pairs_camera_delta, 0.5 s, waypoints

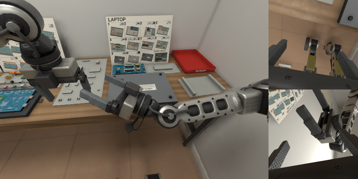R -103 -13 310, -91 -41 7, -26 42 -87, 110. L -206 21 342, 0 70 72, 100 -7 7, 110. Base. Head -6 46. Camera 442, 0 -70 -72

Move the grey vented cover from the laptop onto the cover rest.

R: position x=+57 y=-6 z=+39 rotation rx=-28.1 ry=-2.4 rz=+29.2 | L: position x=+0 y=+0 z=+0 | head pan=+0.1 tilt=-0.1
